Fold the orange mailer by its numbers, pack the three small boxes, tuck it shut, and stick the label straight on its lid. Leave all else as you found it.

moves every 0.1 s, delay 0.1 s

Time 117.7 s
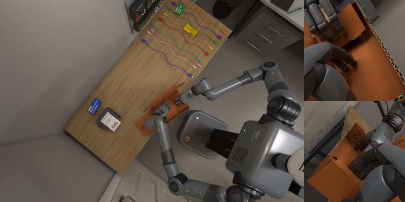C585 R547802280479598502423484439046t517519624i527582625m506579624r485575621e660743315 L518808259498600505430502429085t517504623i528402625m506402624r483402621e532738163

R500509508501501494500t500504500i500501500r500498500 Lt502499501
R501505509501501494500r500501500 Lm500502502
R502504508501501494500t500503500i500501500r500501500
R501502506501501496500t500503500
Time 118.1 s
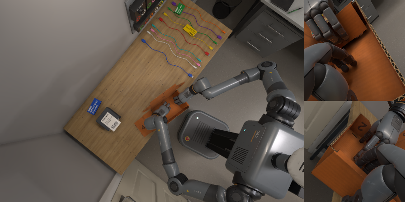C585 R548804283487599504421492439042t517522624i527583625m506579624r485576621e657742316 L518808259498600505430502429085t517503624i528402625m506402625r483402621e532738163

R501501504501500498500t500503500 Lt502500500
R500499503501500499500t500503500r500499500
R500498502t500503500r500499500
Rt500503500r500499500 Lm500502501
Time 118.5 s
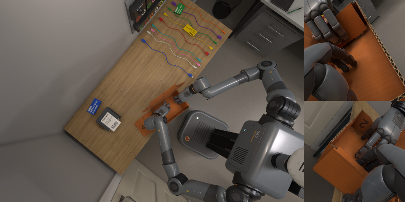C585 R549804284489599505421495439039t517526624i527583625m506580625r485577621e657742317 L518808259498600505430502429085t517503624i528402625m506402625r483402621e532738163

Rt500503500
Rm500499500 Lt502501500
Rt500502500
Rt500502500
hold
Rt500502500m500499500
Rt500502500
Rt500502500
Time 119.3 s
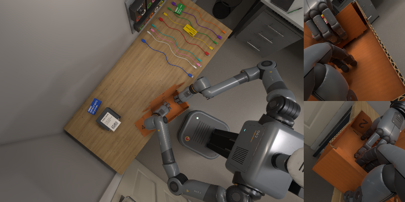C585 R549804284489599505421495439034t517532624i527583625m506580625r485577621e657742317 L518808259498600505430502429085t517504624i528402625m506402625r483402621e532738163

Rt500502500 Lt502501499
Rt500502500
Rt500502500 Lm500502501
Rt500502500
Rt499502500
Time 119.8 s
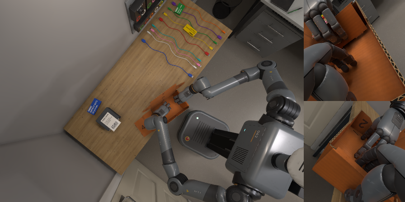C585 R549804284489599505421495439031t517535624i527583625m506580625r485577621e657742317 L518808259498600505430502429086t517504623i528402625m506402624r483402621e532739163

Rt499502500
R499500501t500500499i500499500
R499499501t501510496i499493499m500496499r500497499 Lt502500501
R499498501t503522490i499485498m500492498r500496499
R499500500t504529486i499482497m500489497r500494499
R498503499t504525487m500492498r500496500
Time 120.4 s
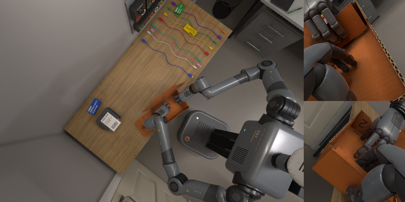C585 R549804284490599506421495440018t517541621i526575624m506575624r485574621e657741317 L518808259498600505430502429085t517505624i528402625m506403624r483402621e532739163

R497504498t504523489i499488498m500493499r500496500 Lt502499500
R496505498t503519491i499491498r500497500 Lm500500502
R496506498t503517493i500493499m500496500 Lt502498500m500499502
R496506498t503514494i500495499m500498500r500501500
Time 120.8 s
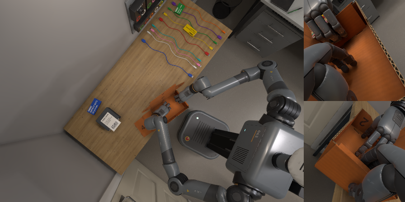C585 R549804285489599506420495440009t517545620i526570623m506571623r485571621e658742317 L518808259498600505430502429086t517506623i528402625m506404624r483402621e532739163

Rt502511496i500497500m500499500 Lt502497501
Rt502510496m500499500 L499508498
Rt502509497i500498500m500501500r500499500 Lt502496501m500498501
Rt502508497i500499500
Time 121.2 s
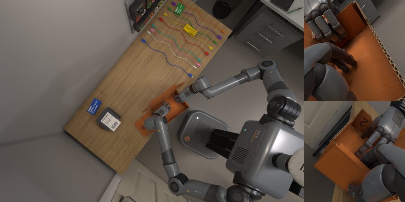C585 R549805284489599506420494440011t517544620i526571624m506571623r485572621e657742317 L518808259498600505430503429086t517505624i528402625m506403625r483402621e532739163

Rt502511496i500497499m500499500 L500508499
Rt504521490i499491498m500496499
R498504499t504524488i499489498m500495499
Rt504526487i499488497m500494499r500496499
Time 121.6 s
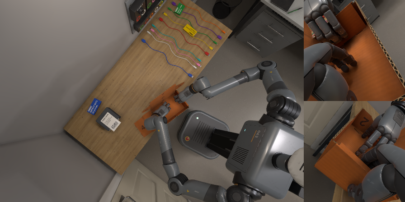C585 R549805285489599506420495440009t517545620i526570623m506570623r485571621e657742317 L518808259498600505430502429085t517504624i528402625m506403624r483402621e532739163

Rm500494499
Ri499488497
R496502498i499489497 Lm500498502
R496501498 Lt502497501
R496500498
hold
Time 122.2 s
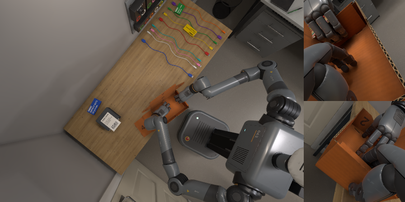C585 R549805285489599506420495440007t516546620i526569623m506569623r485570620e658742317 L518808259498600505430503429085t517504624i528402625m506403625r483402621e532739163

R496500497t505524487 Lt502497500m500498501
hold
hold
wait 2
Le496494503
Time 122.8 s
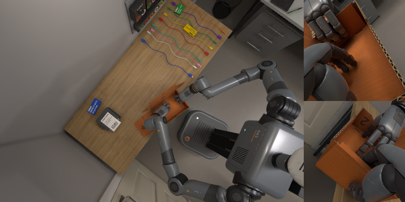C585 R549805285489599506420495440007t516546620i526569623m506569623r485570620e658742317 L518808259498600505430502429085t517504623i528402625m506402625r483402621e532739163

Lt502496501e489485504
Le486478505
Rr500497500 L500508500e486476507
R496500498 Le487476509
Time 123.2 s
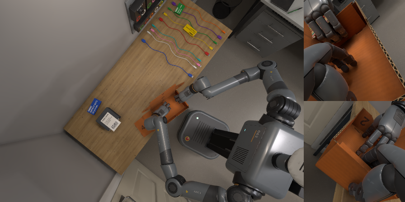C585 R549805285490599506420495440007t516546620i526569623m506569623r485569620e658742317 L518808259498600505430502429086t517505623i528402625m506403624r483402621e527730164

L500504499t501497501i500504500m500503501r500504500e488477509
R496503498r500499500 L500494499t500498500i499510500m500509500r501510500e491481503
R496504498 L501482499497499500500t500499500i499512500m500512500r501512500e493484497
R499504498m500494498r500498499 L503468498498498498500i499512500m500511500r501512500e493482491
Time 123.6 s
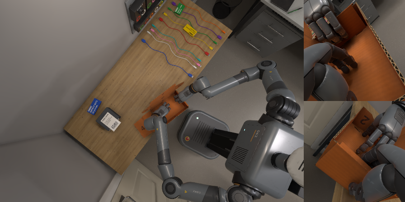C585 R548805285489599505421494439006t516547620i526569623m506569623r485570621e657742317 L518805258499600503431501428079t516507623i527412625m506411625r484412621e523722164

R499504500500498499500 L504458496499496495500i499510500m500511500r501510500e494481485
R494505504500493499500t506524487r500497499 L504453494500494492500t501486502i500502500m500500499r500502500e495481480
R489505509500489499500 L504458494500491490500t501472502i500506500m500501499e496483481
R487505512500487499500 L505475498501489489500t502459497i499516497m500507498r500498500
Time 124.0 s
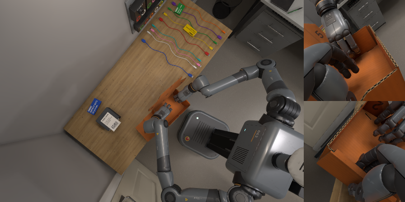C585 R546805286488599504427494432005t517548620i526570623m506570623r485569620e653739320 L520787256509600504438508422059t517494625i527420625m506417624r484418621e521714156

R487505514501487499500t504523488i499485497m500492498r500497500 L505491502502487489500t502465494i499518497m500510499r500504500
R487504514501486499500 L507497504502485489500t500513499i500496500m500501501r500503500
R487505513500486499500 L507498504502485489500t499520502m500498502r500503500
R486505513500486499500t503520488i499482495r500496499 L507498504503486489500t499511502i501493502m500501501r500505500
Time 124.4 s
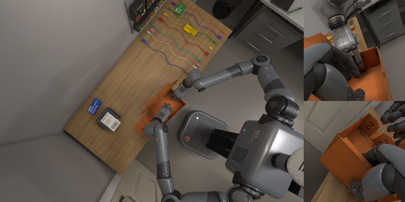C585 R541805291488599502442494419005t518550620i526573624m506570623r486568621e643736323 L524783257523597510458520411042t517483624i526426624m506422624r485421621e522716150

R485505512501486499500r500498500 L507498504503486489500t499502500i500496501m500499500r500501500
R485505511501487499500 L507498504503485489500m500499500
R487505509501488499500t502520489r500501500 L507498504503485490500i500498500e504501486
R493505506 L507498503503485490500e503499488
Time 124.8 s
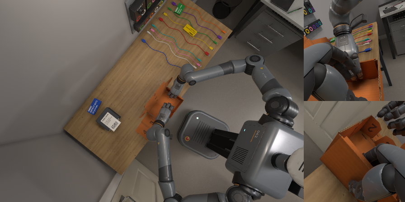C585 R535805295488599499458494409005t519550620i526572624m506569623r486567621e633736322 L528782259535591521483529406046t517484624i526422625m506422625r485422621e524717145

R497505502 L508498503503486489500e503499489
Rr500498499 L508498503503486489500
L508498504503485490500
Rr500497499 L507498504503485490500
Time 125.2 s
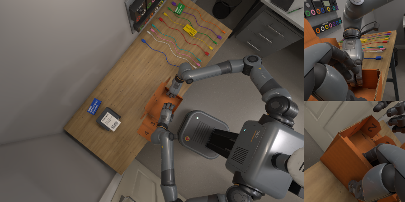C585 R534805296488599499459494409005t518550620i526572624m506569623r486567620e632736322 L532780261543584534509533406046t517484624i526422625m506422625r485422621e525716140

L508497505503486490500
L509498505503486489500
L510498506504486489500
L509498506504486489500
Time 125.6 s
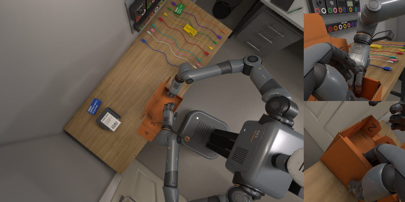C585 R534805295488599499459494409005t518549620i526572624m506569623r486567620e632736322 L536779263547576546531534411046t517485624i526422625m506422625r485422621e524712140

R500505501500499500500t501520489r500498500 L508498506504486489500
L509499507504486489500
L510500509504487488500
Rt501520489r500501500 L512500511505488488500
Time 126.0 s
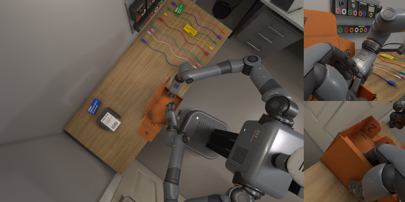C585 R534805296487599499460494409005t518550620i526572624m506569623r486566620e632736322 L541777266547562562557532424046t517485624i526422625m506422625r485422621e520703148

L513500512506488488500
L514501514507488488500
Rt500519489r500498500 L515501516507489487500
L514501516507489487500
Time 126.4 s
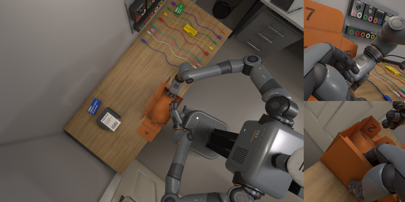C585 R534805296487599499460494409005t518550620i526572624m506569623r486567620e632736322 L547777273545547576575526439046t517485624i526422625m506422625r485422621e521712152

L514502516507489487500
Rr500501500 L515502516507489488500
L515502516507489488500
L515501516508489487500
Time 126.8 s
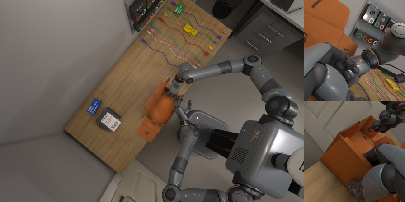C585 R534805296487599499460494409005t518550620i526572624m506569623r486567621e632736322 L552777279540532586586518453046t517485624i526422625m506422625r485422621e523722155

Rr500498500 L515502517508489487500
L514504518507489488500
L511506518506491490500
Rr500501500 L505511517503495494500
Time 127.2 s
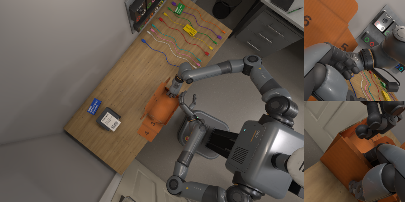C585 R534805296487599499460494409005t517550620i526572624m506569623r486567621e632736322 L559777287529514595595504470046t517485624i526422625m506422625r485422621e532739163

L499513514501498497500
L497509508
Rt500519490r500499500
hold
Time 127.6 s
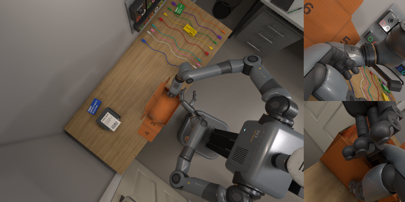C585 R534805296487599499460494409005t517550620i526572624m506569623r486568621e632736322 L559781291527512595596502472046t517485624i526422625m506422625r485422621e535742166

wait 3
L498501501
hold
hold
L497503494500504500500
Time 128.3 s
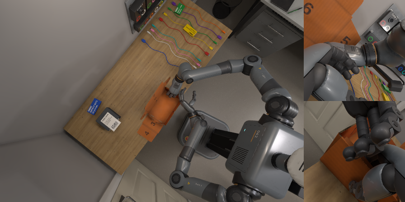C585 R534805296487599499460494409005t517549620i526572624m506569623r486567621e632736322 L558781291527512595596502472046t517485624i526422625m506422625r485422621e535742166

Rt499513494i499488497m500495499r500501500 L495504488500509500500
Rt497507497i500491498m500497499 L494504485500511500500
R499506501t497504498i500493498 L495505486500510500500
Rt497501499i500495499m500498499 L496506492500506500500
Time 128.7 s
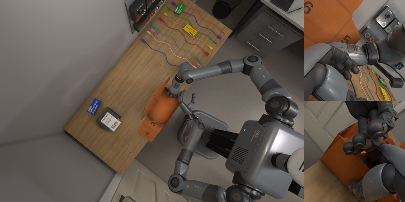C585 R534805296487599499460494409006t517549620i526572624m506570624r486568621e632736322 L557782287537512592593502462046t517485624i526422625m506422625r485422621e532739161

R500506501t497500500i500496500m500499500 L498506498
Rt498500500 L500505501
Rm500500501 L500505501
Rt501501500i500496499r500499500 L500506500
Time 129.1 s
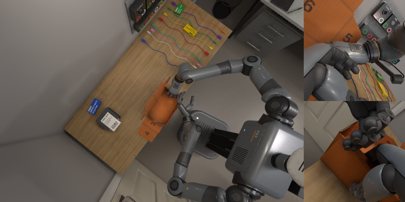C585 R534806296488599499460494409009t514546621i526572624m506570624r486568621e632736322 L557784285542512590590503457046t517485624i526422625m506422625r485422621e532738159

Rm500499500 L500507500
Rt501501500 L500508500r500499500
Rt501501500i500497500 L500508500
hold
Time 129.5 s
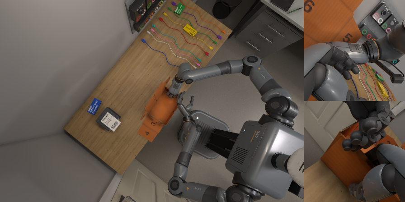C585 R534806295488599499460494409009t514545621i526572624m506570624r486568621e632736322 L557784285542512590590504457046t517485624i526422625m506422625r485423621e533739159

Rt501501500
Lr500498500
Rr500499500
Rt501502500 L499506500t500503500i500498500m500497500r500495500
L499498500t500508500i501492500m500492500r499489500
Ri500496499 L498489499t500513500i501487500m500487500r498483499e493490498
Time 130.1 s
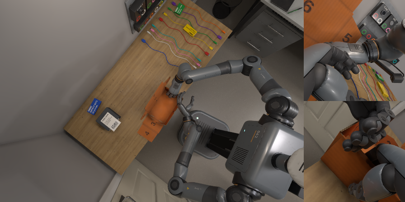C585 R534806295488599499460494409009t515546622i526572624m506570624r486567621e632736322 L557784285542513590590504457052t517488624i527419625m506418625r484419621e532738159

Rt501502499 L487486488501501501500t500516500i502484500m500484500r498480498e491484487
Rm500499500r500499500 L477488475502503505500t500516500i502483500m500483500r498483499
Rt501503499i500497500 L470491465503505507500t500517497i502484498m500483499r499486500
L467493462503505508500t501517494i502484494m500483495r499485497
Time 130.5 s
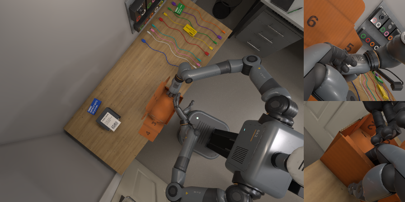C585 R534806296488599499460494409009t516545622i526571624m506569624r486566621e632736322 L549779275545514588588510454095t516508623i529397624m506397625r482396620e529731149

Rm500499500 L467495463503505508500t501514494i501488494m500487495r499486495e499481468
L467496464503505509500m500492496r499492496e499480474
L465500466504505510500t500504498e499482481
L464503467504506510500e498485489
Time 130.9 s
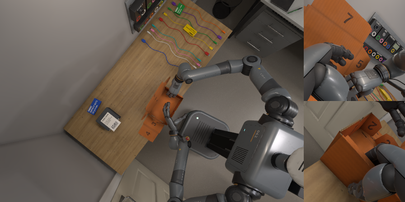C585 R534806296488599499460494409009t516545622i526572624m506569624r486566621e632736322 L534778259549517586582524448096t517521617i530385618m506384620r481384616e529723137

Rt501504499 L464506467504506510500e497488495
L464508469504506511500
L470512477504506509500
Ri500496499r500499500 L476516487503505507500
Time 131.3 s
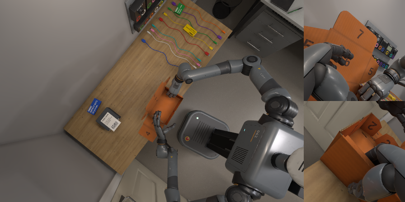C585 R534806296488599499460494408009t516545622i526571624m506569624r486566621e632736322 L519781246554520582572539443096t517522617i530385618m506384619r481384616e528719136

Rt502505498 L485519497
L491519503
L497513504
hold
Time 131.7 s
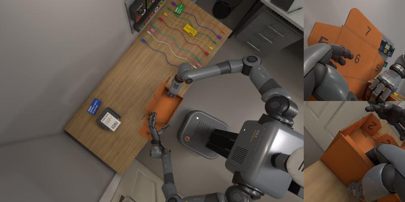C585 R534806296488599499460494408008t516546622i526571624m506569624r486566621e632736322 L515789246555520581570542442096t517522617i530385618m506384619r481384616e528725142

R500501500
hold
hold
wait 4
R500500498500503500500t501503499i500498500 L502503500500499500500t500495503i499507504m500506504r501505503
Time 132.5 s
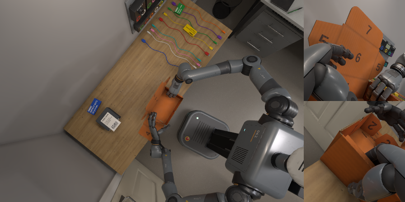C585 R534806296488599499460494408008t516546622i526571624m506569624r486566621e632736322 L515789246555520581570542442096t517522617i530385618m506384619r481384616e528725142

R500500497500505500500t500501500i500499500m500499500r500499500 L503507501500498500500t500490505m500511505r501511505
R500499496500506500500t500499500i500501500m500501500r500501500 L502508501i499507504m500506503r501506503
R499499496500506500500 L499507501t500503499i499506503m500505502r500504502
R499499496500506500500 L498506502i500503501m500499500r500504501
